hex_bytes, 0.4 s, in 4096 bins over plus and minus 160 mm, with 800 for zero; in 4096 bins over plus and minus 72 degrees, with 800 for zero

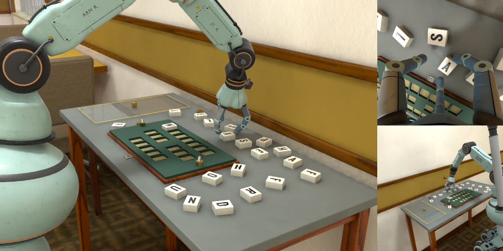R 121 454 1265, -11 95 29, 34 31 -89, 61, tips 0 -38 147, 33 19 147, -33 19 147. Base. Camera 498, 0 34 94, 100 0 0

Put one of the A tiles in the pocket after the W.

7F081785E7FF7F9802924800800800800800800800800800800800800
